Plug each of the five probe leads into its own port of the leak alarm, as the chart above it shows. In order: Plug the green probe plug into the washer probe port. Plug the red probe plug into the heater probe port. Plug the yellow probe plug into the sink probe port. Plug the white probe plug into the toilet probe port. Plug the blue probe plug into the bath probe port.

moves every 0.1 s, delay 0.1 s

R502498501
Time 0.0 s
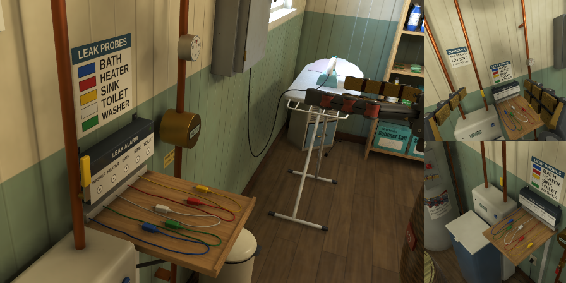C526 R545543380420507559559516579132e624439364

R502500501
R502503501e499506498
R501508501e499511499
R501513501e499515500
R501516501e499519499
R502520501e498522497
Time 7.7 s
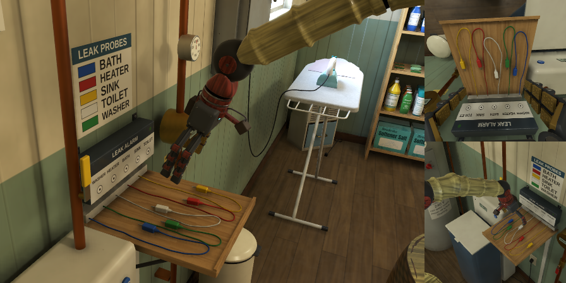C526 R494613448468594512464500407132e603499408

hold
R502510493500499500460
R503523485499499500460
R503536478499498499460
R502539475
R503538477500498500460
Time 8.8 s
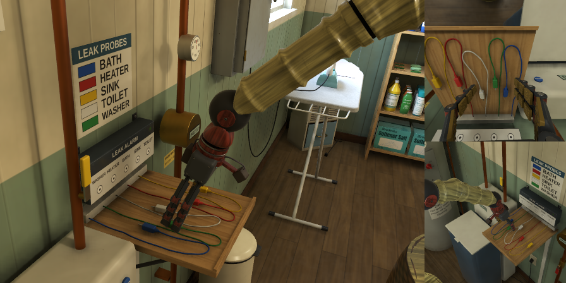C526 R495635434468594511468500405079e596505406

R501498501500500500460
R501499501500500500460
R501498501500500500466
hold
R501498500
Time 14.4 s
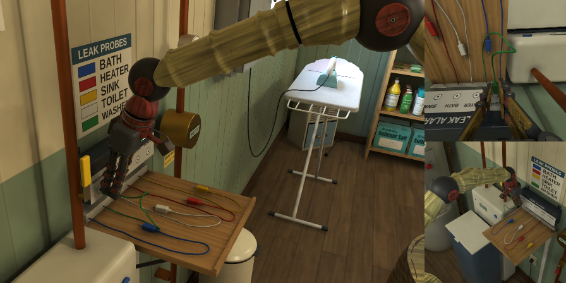C526 R455623436470595511465500406014e572518408

R493498504
R492498504
R490498505
R489499505
R490498505
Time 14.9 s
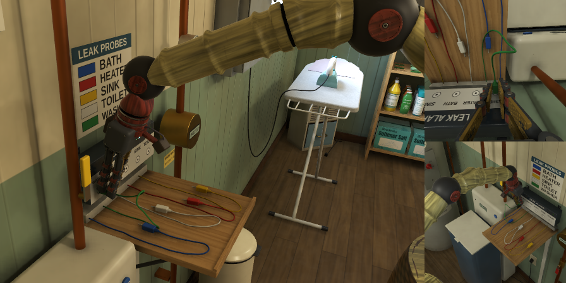C526 R454623436472595511465500406014e569520409

R487498506
R500499501500500501500
R501499501501500502500
hold
hold
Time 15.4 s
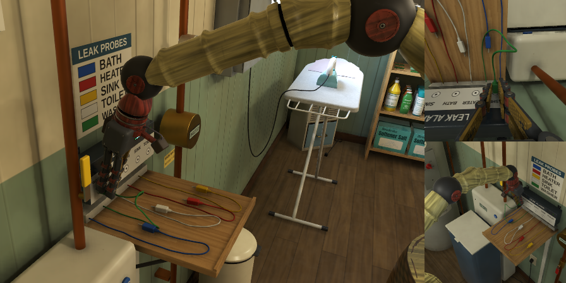C526 R454623436471595511465500406014e570520409

hold
hold
R503497501501500503500
R504497501
hold
R504497501500500500500
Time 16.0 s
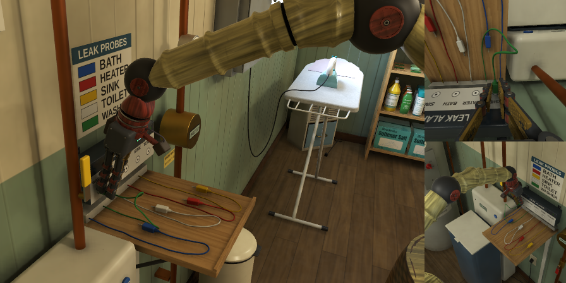C526 R454624436469594512465500406014e572518408

hold
hold
R502498501
hold
hold
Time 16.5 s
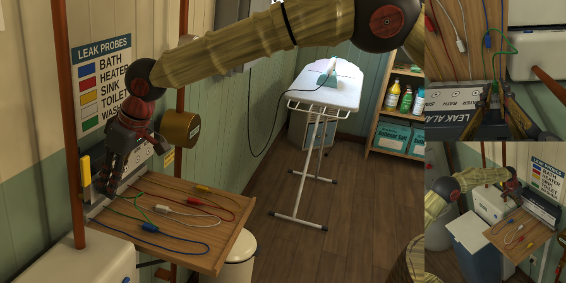C526 R454624436469594512465500406014e572518408

hold
R501498501
hold
hold
hold
R501499501500500500512
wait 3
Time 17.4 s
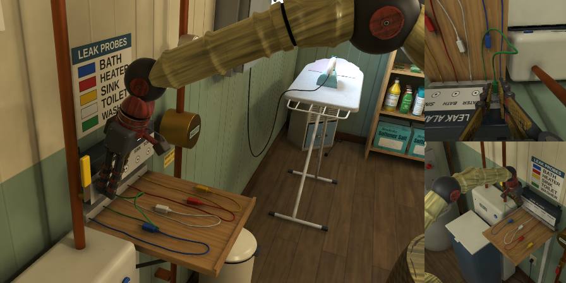C526 R454624436469594512465500406016e571519408

hold
hold
R503494500
R508484499
R515475501
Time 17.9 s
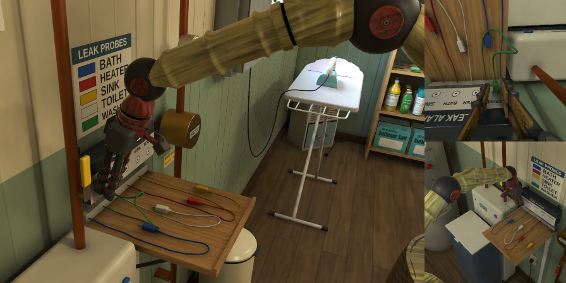C526 R455620436469594512465500406026e573517408

R527474508500498500500
R538479517500497500500
R544488523499497500500
R545495526499497499500
R545500526500496499500
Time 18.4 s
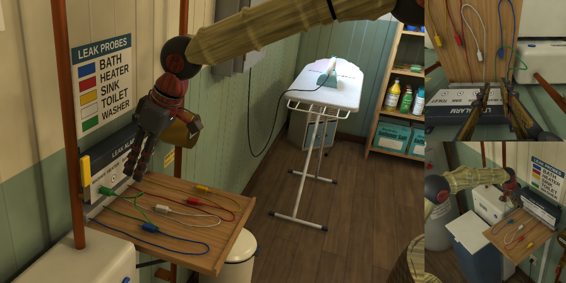C526 R476613445468594510470500405026e588506410

R545500525500496499500
R546500525500497499500
R546502525500497499500
R543510524500497499500
R538522521500497499500
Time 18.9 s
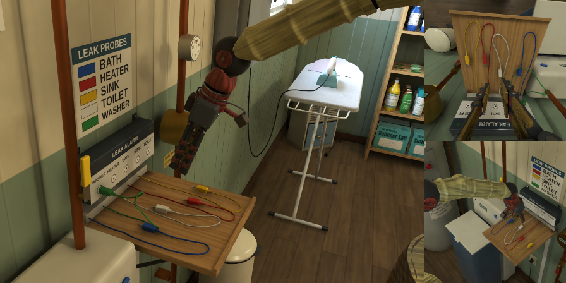C526 R498615456468594508476500403026e603499413

R527535515
R517542509501499499500
R508537504501499500500
R504528501
R502513500500500500500
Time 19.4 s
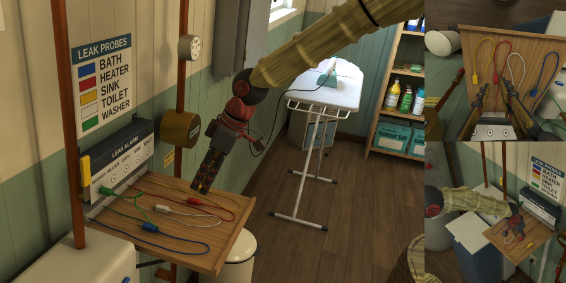C526 R506636461468595507478500402026e601504417

hold
hold
R501498499
hold
hold
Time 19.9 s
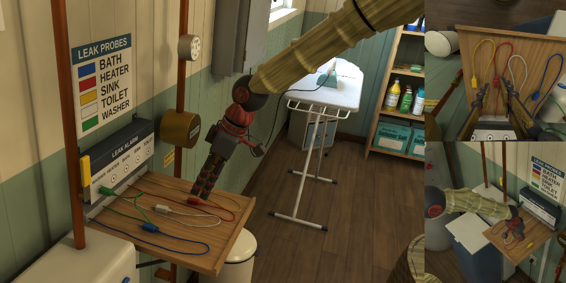C526 R506635461468595507478500402026e601505417

R501498499
R501498498
hold
hold
R500500500
R499508501
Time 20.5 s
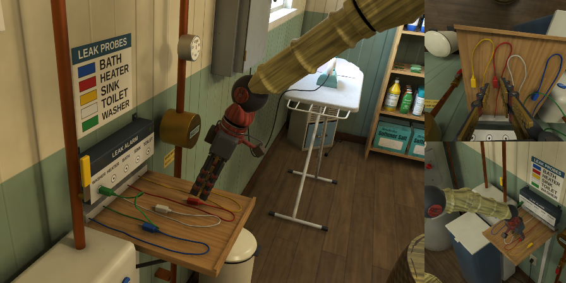C526 R506635460468595507478500402026e601505417

R497516501500501500500
R497517501
R498512500500501500500
R500505500
hold
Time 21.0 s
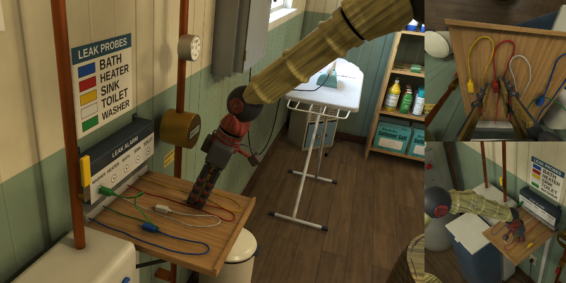C526 R504643461469595507477500403026e597508419

hold
R501500500500500500474
hold
hold
hold
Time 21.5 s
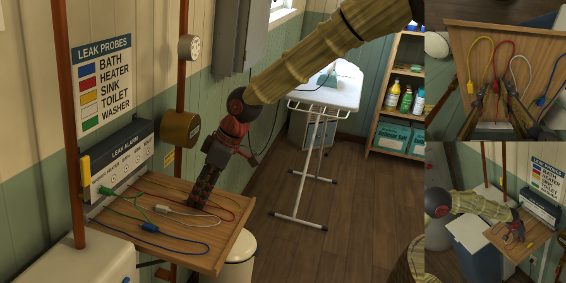C526 R504643461469595507477499403021e596508419

R502500500
hold
hold
hold
hold
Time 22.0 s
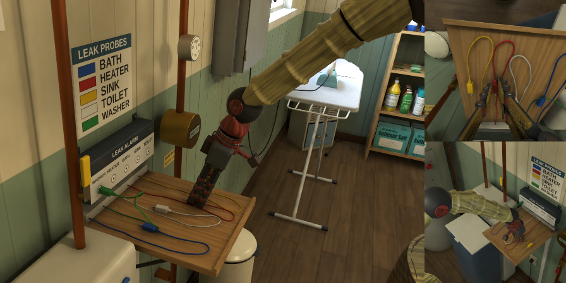C526 R504643461469595507477500403014e596508419

hold
R502487500
R502472500
R501456500
R501450499500500500500
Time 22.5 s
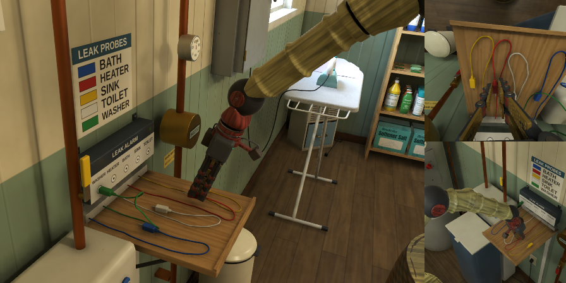C526 R504633461468595507477500403014e601504417

R498447498
R492451496500501500500
R477466490500502500500
R462483484500504500500
R454495480500504500500
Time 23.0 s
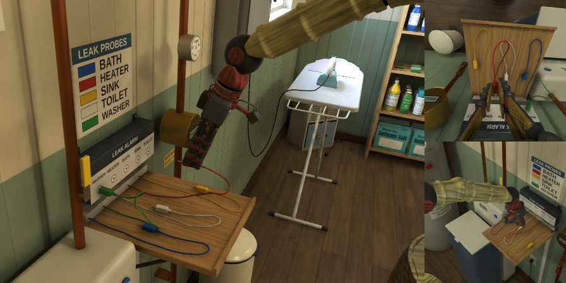C526 R492613456469595509473500404014e601499413

R452499479500504500500
R454499479500504501500
R456500480500504502500
R462510485500504502500
R468520491
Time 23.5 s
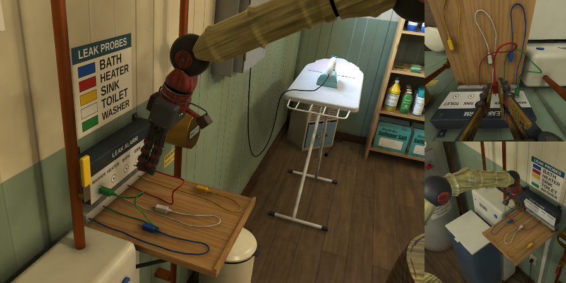C526 R470615448470595511466501406014e584508412

R479523496500501501500
R490517500
R499508502
hold
hold
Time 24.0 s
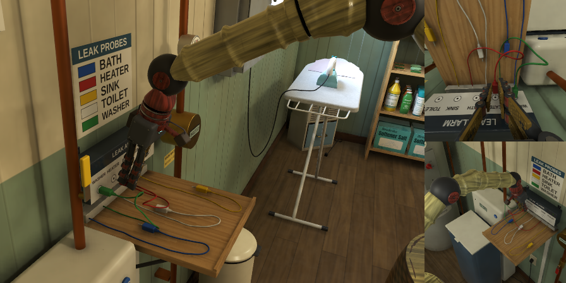C526 R464623447469594512465500406014e578514412

hold
hold
hold
hold
R502498501
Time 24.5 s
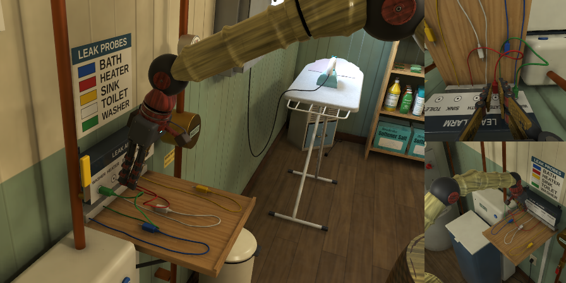C526 R464623447470595512465500406014e577514412

hold
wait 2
R500498501
R498497502
R497497502
R496498503
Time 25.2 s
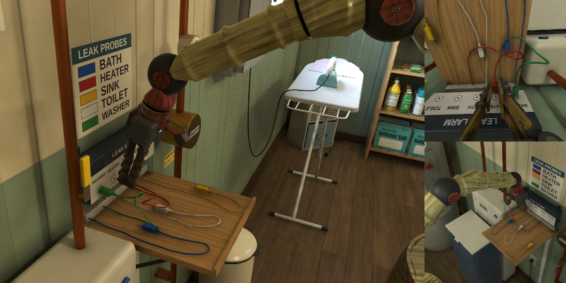C526 R462623448470595512465500406014e577515413

R496498503
R496498502
R495498503
R494498503
R494498503
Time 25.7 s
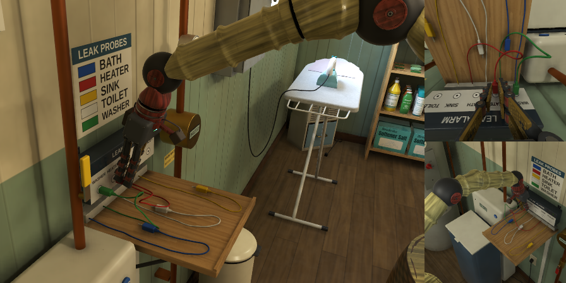C526 R460623449471595511465500406014e574517414

R494498503
R492498504
R490498505
R489498505
R490498505
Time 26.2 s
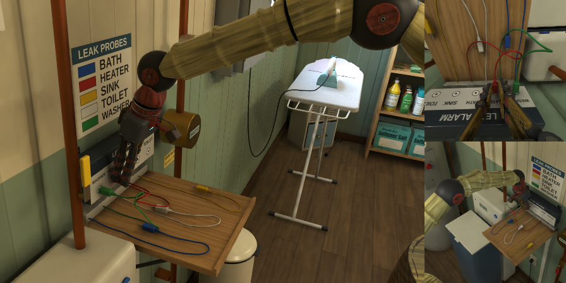C526 R459623449472595511465500406014e572519414

R488498505
R500499501500500501500
R501499501500500502500
hold
hold
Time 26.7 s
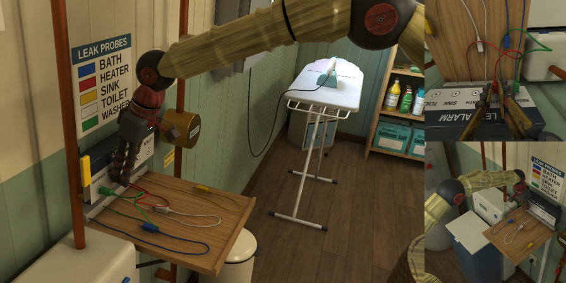C526 R459623449472595511465500406014e572518414

hold
hold
R502498501501500503500
R503498500
R503497500
hold
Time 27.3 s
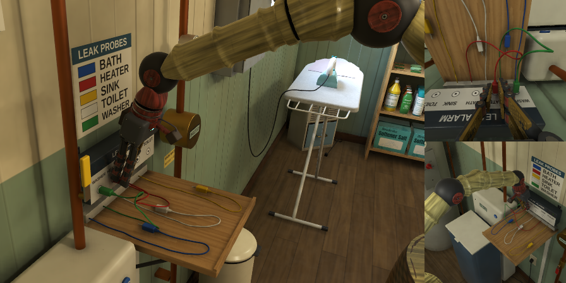C526 R459624449470595512465500406014e574517414

hold
R503497501500500500512
hold
hold
hold
R503497500
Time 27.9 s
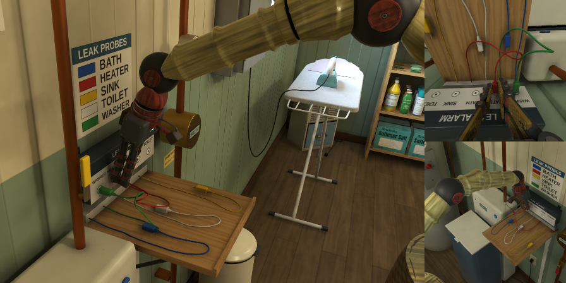C526 R459623449470595511465500406016e574517414

hold
hold
hold
R503493501
R508481500
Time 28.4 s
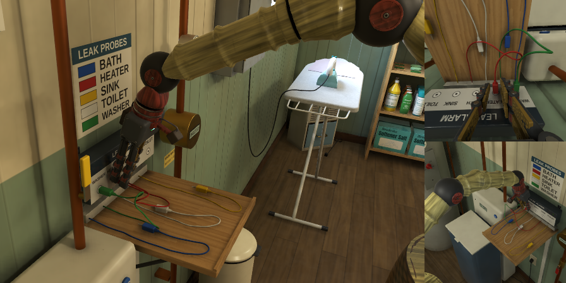C526 R459623449470595511465500406026e574516414

R518474504
R531475513
R541483521
R544492526
R545498527
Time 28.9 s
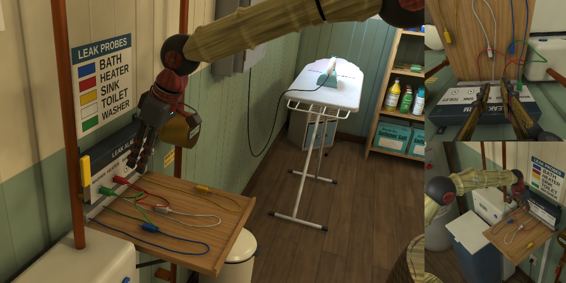C526 R473613454469594512465500406026e588506414

R545500527
R546499527
R546499527
R544505526
R541514524500500500500
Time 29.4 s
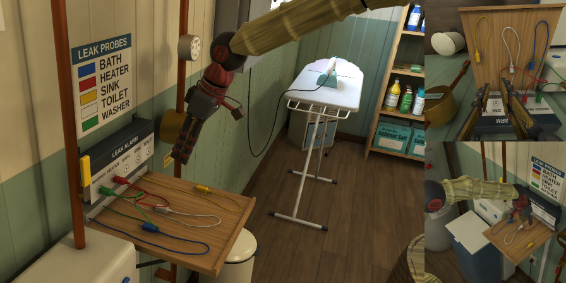C526 R497614468469594511465500406026e603499417

R534527520
R524538514
R514542507
R506535502
R502522499
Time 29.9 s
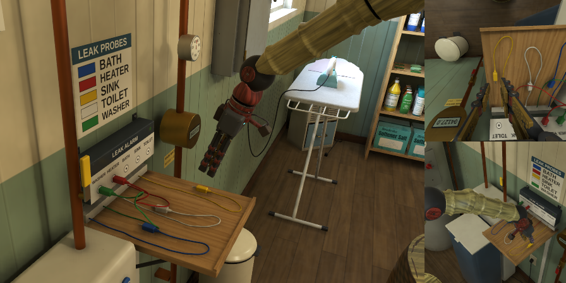C526 R511633476469594511465499406026e602504422

hold
R502500499
hold
hold
hold
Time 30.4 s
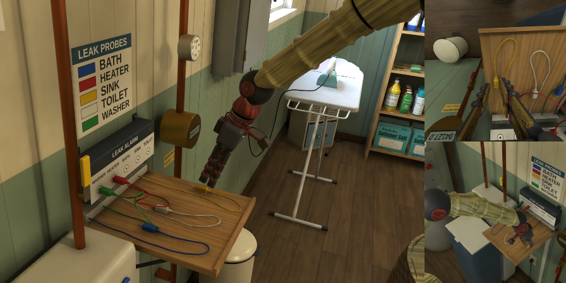C526 R511636476469594511465500406026e602505423

R500498499
R500498498
hold
hold
hold
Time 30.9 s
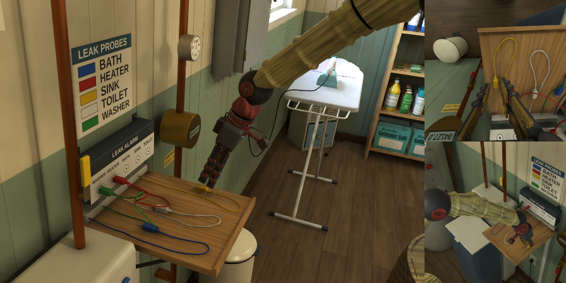C526 R511636475469594511465500406026e601505423

R499507500
R497515500500501500500
R497518500
R497512501
R500505500
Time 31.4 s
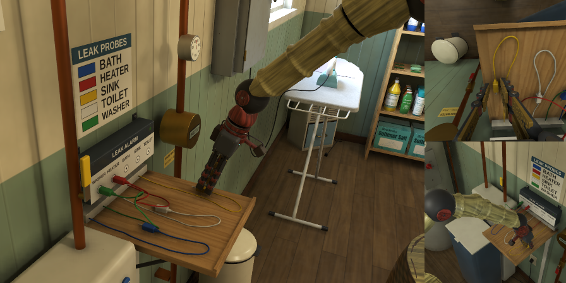C526 R509643476469595511464500407026e598508425

hold
R502498499
R501499500501501500474
hold
R500498499500500500500
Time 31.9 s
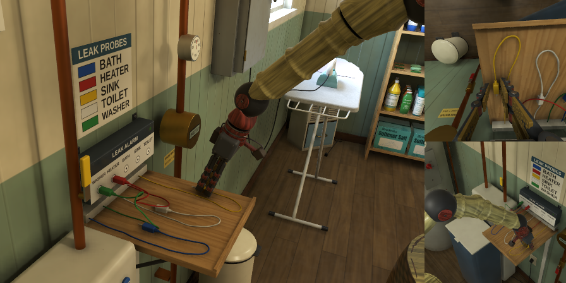C526 R509643476470594512464500407026e597509425

hold
hold
hold
hold
hold
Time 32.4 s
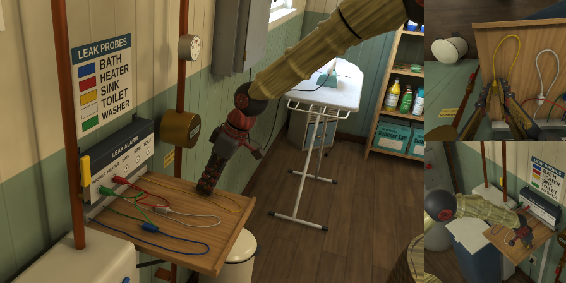C526 R509643476470594512464500407015e597509425

hold
hold
hold
hold
hold
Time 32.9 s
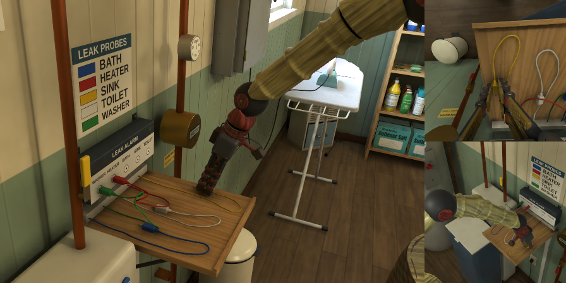C526 R509643476470594512464500407014e597509425

hold
R502498499
hold
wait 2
R500485500
R496472499
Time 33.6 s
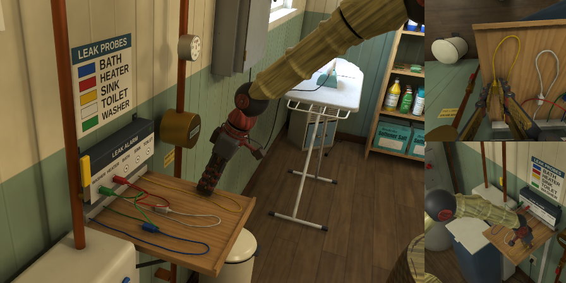C526 R509641476469594512464500407014e598508424

R483464496
R468467492500499500500
R455474489
R450481489
R450485490
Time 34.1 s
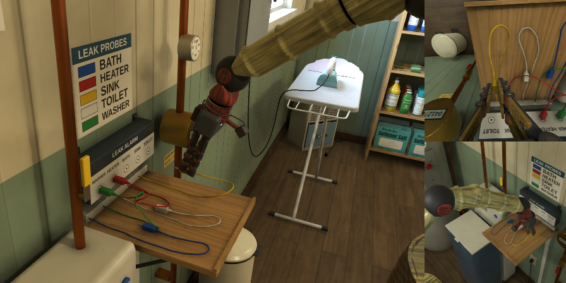C526 R491627473470595512464500407014e592507422

R454486494500499501500
R465490499
R477494502
R490497503
R498497501
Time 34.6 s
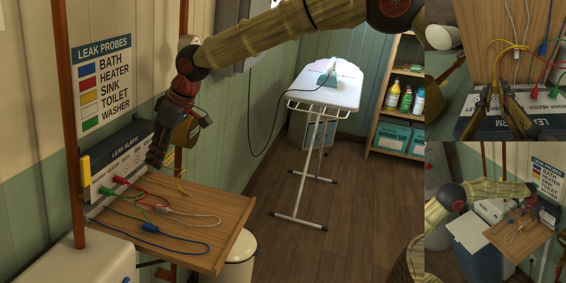C526 R474623473470595511465500406014e582513424

hold
hold
hold
R500499500
R499499501
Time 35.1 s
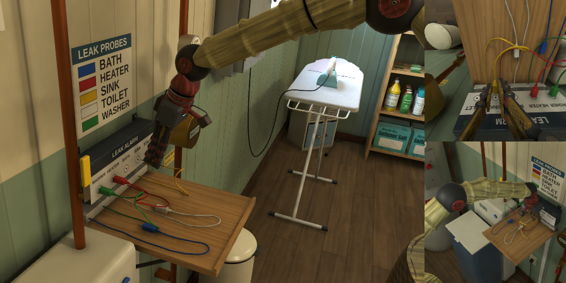C526 R474623473469594512465500406014e582513424

R497498501
R496498501
R496498501
R496498502
R496498502
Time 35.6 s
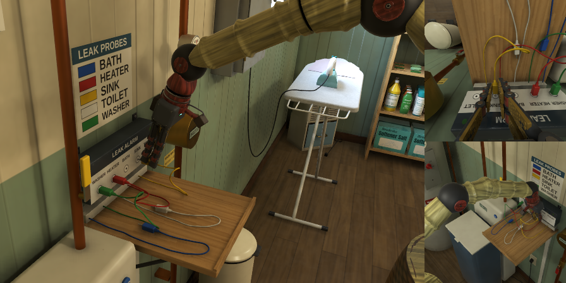C526 R471623474470595511465500406014e580515424

R495497502
R495497501
R493497502
R492497502
R492497502
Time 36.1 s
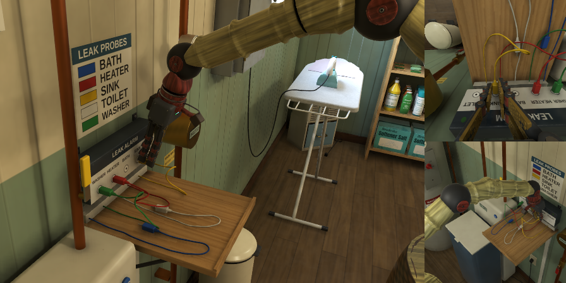C526 R470623474471595511465500406014e578517425

R490497503
R489498503
R488498504
R488497504
R500499500500500500500
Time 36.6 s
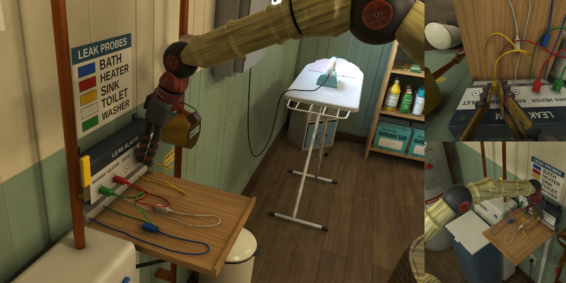C526 R468623475472595510465500406014e575519426

hold
hold
hold
hold
hold
R502499500
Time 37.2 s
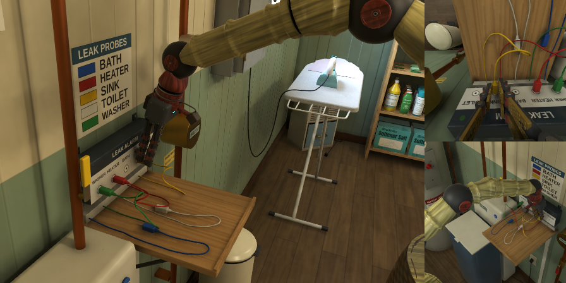C526 R468623475472595511465500406014e576518426

R503499499
R504499499
hold
hold
R502497499500500500500
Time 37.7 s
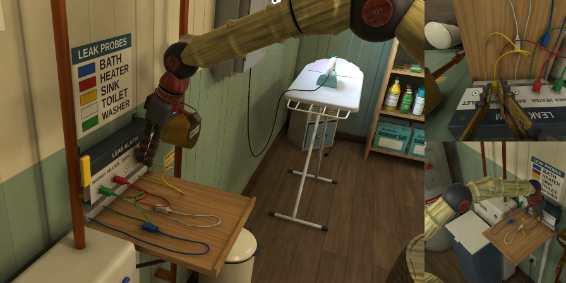C526 R469623475471595511465500406014e577517426

hold
hold
hold
R502497499500500500512
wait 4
R501499500
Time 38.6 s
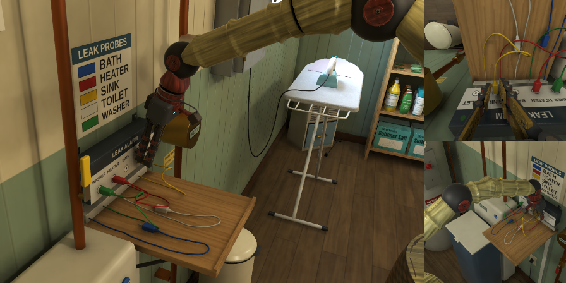C526 R469623475471595511465500406026e578517425

R502495499
R506485497
R511476489500499500500
R515477473500496500500
R516486459500494501500
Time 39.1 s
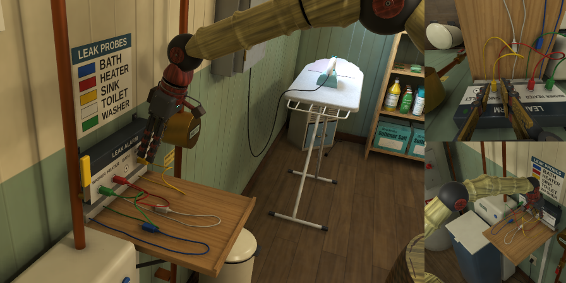C526 R473615467470595510469500405026e582511422

R514501453500494501500
R512517460500495501500
R507536476500496500500
R504544491
R503540499
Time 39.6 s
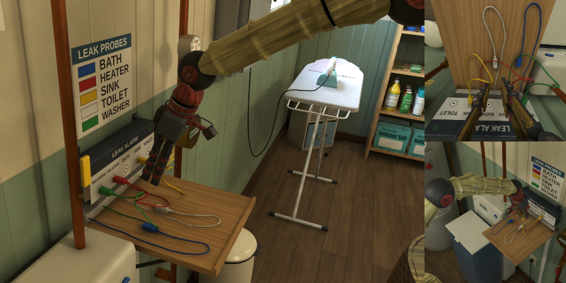C526 R477628453469595509475501403026e584510416

R502525501
R503510501
hold
hold
hold
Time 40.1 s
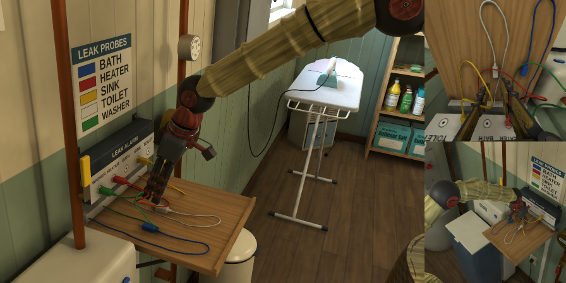C526 R477635453469595508475500403026e582513416

R500499500
hold
R500498500
R500498501
hold
